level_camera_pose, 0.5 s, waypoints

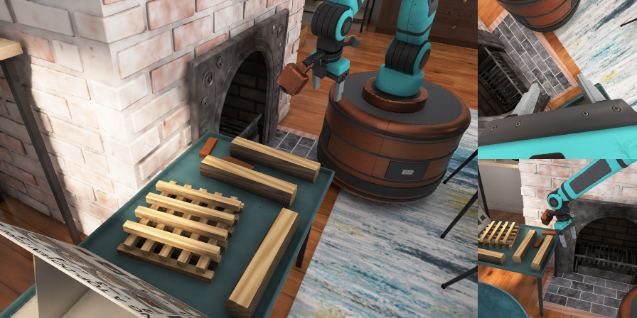R 284 443 945, 18 96 23, 63 7 -78, 74. Base. Camera 1100, 2 60 80, 100 -3 0
R571611486518596523563507422074 B500500500

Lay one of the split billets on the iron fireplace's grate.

R565610468549563560557529423074
